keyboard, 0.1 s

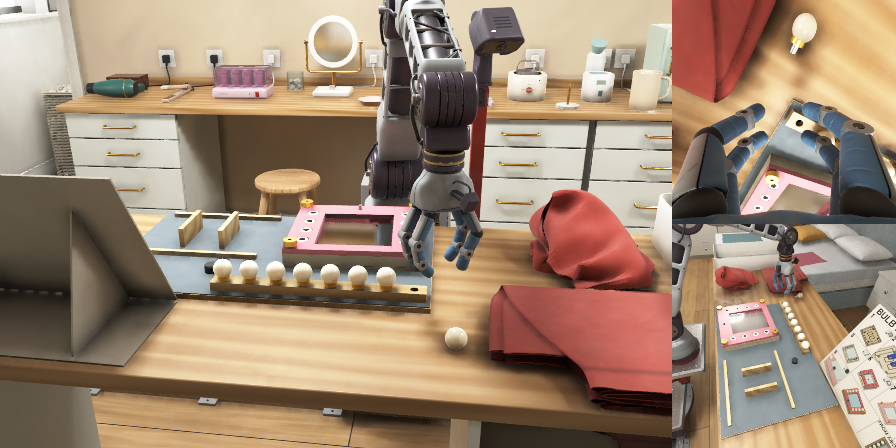R 152 426 908, 0 100 0, -93 0 -36, 41, tips 18 -28 147, 18 28 147, -18 28 146, -18 -28 146. Base. Camera 1314, -1 37 93, 100 2 0

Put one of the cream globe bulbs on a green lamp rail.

> f5 s25 q3
